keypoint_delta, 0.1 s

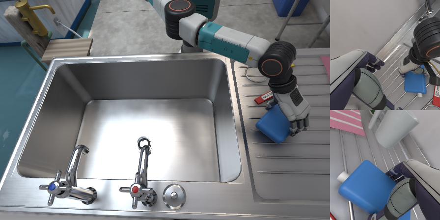R 330 578 280, 0 100 0, 67 1 -74, 87, tips 15 -4 122, 21 101 120, 4 96 123, -12 96 120, -28 94 102. L 393 367 346, 0 100 0, 24 0 97, 93, tips 15 10 122, 21 -103 119, 4 -105 123, -13 -106 119, -28 -102 98. Camera 886, -7 87 49, 100 8 0

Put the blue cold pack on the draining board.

R503511499509501487490500511t499526500i500491502m500491500r500495501l500500500 L499499500
